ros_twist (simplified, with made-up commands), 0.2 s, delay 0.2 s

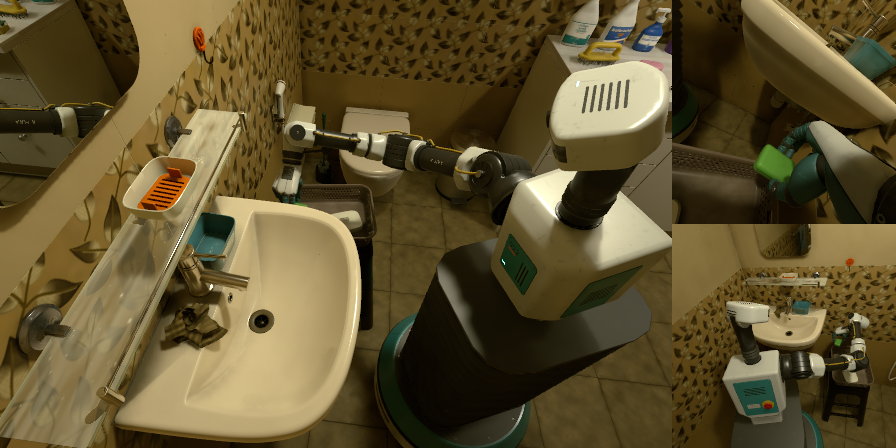R 472 -496 731, -2 11 -99, 51 86 8, 37, tips 15 20 124, 23 72 126, 6 72 125, -10 42 56, -22 42 51. Base. Camera 569 258 1566, -19 -61 -77, -96 26 3

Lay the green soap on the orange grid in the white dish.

twist: {linear: {x: -0.003, y: -0.001, z: 0.107}, angular: {x: 0.00, y: 0.00, z: 0.00}}
gripper: {position: 0.022}
thumb: {thumb_x: 0.000, thumb_y: 0.000, thumb_z: 0.000}
index: {index_x: 0.000, index_y: 0.000, index_z: 0.000}
middle: {middle_x: 0.000, middle_y: 0.000, middle_z: 0.000}
ring: {ring_x: 0.000, ring_y: 0.000, ring_z: 0.000}
little: {little_x: 0.000, little_y: 0.000, little_z: 0.000}
cmd_vel: {linear: {x: 0.000, y: 0.000}, angular: {z: 0.00}}
